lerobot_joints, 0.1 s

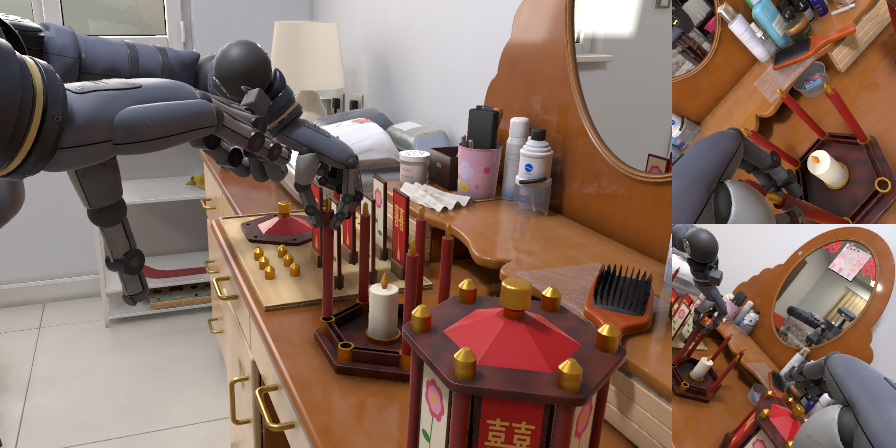R joints 78 109 -70 124 146 -42 -53, 401 -330 322, 34 37 -86, 58 64 50, 96, tips 15 -12 123, 21 106 124, 4 106 125, -13 107 122, -28 104 102. L joints 78 34 -77 118 45 -93 77, 519 79 186, 2 1 -100, -100 0 -2, 7, tips 15 -33 124, 24 -54 125, 6 -56 125, -10 -43 56, -22 -42 51. Torso joints 650. Base. Camera 464 -749 462, 7 94 -32, 100 -7 1
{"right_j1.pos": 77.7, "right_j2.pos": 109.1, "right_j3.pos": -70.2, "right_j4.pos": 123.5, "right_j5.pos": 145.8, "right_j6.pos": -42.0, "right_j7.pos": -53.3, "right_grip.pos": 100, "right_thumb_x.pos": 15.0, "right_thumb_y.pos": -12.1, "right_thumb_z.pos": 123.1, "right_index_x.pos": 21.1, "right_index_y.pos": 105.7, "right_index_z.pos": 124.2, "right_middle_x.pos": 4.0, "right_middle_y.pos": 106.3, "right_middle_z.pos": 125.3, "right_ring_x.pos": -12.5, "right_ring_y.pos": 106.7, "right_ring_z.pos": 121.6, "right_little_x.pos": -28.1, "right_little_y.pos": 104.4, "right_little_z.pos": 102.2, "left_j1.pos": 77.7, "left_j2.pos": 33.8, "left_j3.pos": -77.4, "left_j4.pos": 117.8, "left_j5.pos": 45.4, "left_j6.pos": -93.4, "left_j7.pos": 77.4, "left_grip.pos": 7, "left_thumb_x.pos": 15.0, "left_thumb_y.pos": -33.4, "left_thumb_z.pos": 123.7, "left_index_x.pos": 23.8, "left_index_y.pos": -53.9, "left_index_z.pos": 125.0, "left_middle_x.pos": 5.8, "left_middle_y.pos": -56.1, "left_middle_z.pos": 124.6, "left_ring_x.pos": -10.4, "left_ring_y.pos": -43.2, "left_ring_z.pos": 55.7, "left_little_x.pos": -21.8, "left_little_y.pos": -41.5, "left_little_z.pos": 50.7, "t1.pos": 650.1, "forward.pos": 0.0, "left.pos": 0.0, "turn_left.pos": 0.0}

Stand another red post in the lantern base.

{"right_j1.pos": 77.7, "right_j2.pos": 109.1, "right_j3.pos": -70.2, "right_j4.pos": 123.5, "right_j5.pos": 145.8, "right_j6.pos": -42.0, "right_j7.pos": -53.3, "right_grip.pos": 100, "right_thumb_x.pos": 14.9, "right_thumb_y.pos": -12.0, "right_thumb_z.pos": 123.1, "right_index_x.pos": 21.1, "right_index_y.pos": 105.6, "right_index_z.pos": 124.2, "right_middle_x.pos": 3.9, "right_middle_y.pos": 106.3, "right_middle_z.pos": 125.3, "right_ring_x.pos": -12.6, "right_ring_y.pos": 106.7, "right_ring_z.pos": 121.6, "right_little_x.pos": -28.2, "right_little_y.pos": 104.3, "right_little_z.pos": 102.2, "left_j1.pos": 77.1, "left_j2.pos": 33.8, "left_j3.pos": -77.8, "left_j4.pos": 117.6, "left_j5.pos": 44.7, "left_j6.pos": -92.9, "left_j7.pos": 77.5, "left_grip.pos": 0, "left_thumb_x.pos": 15.7, "left_thumb_y.pos": -41.5, "left_thumb_z.pos": 121.5, "left_index_x.pos": 23.0, "left_index_y.pos": -50.2, "left_index_z.pos": 123.9, "left_middle_x.pos": 5.8, "left_middle_y.pos": -51.8, "left_middle_z.pos": 122.8, "left_ring_x.pos": -10.2, "left_ring_y.pos": -42.7, "left_ring_z.pos": 55.7, "left_little_x.pos": -21.2, "left_little_y.pos": -41.0, "left_little_z.pos": 51.6, "t1.pos": 650.1, "forward.pos": 0.0, "left.pos": 0.0, "turn_left.pos": 0.0}
